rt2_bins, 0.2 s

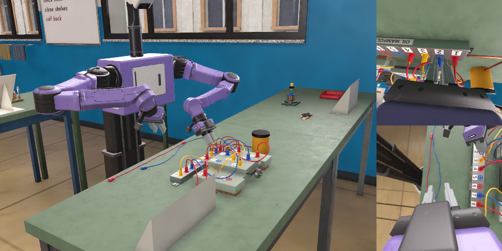R 320 -135 169, -21 56 -80, 93 36 0, 27. L 443 78 56, 61 -5 -79, 8 100 0, 12. Base. Camera 1364 -1105 605, -64 71 -29, 75 66 -3

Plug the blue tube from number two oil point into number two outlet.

0 128 128 128 128 128 128 181 128 128 127 128 128 128 255 128 128 128
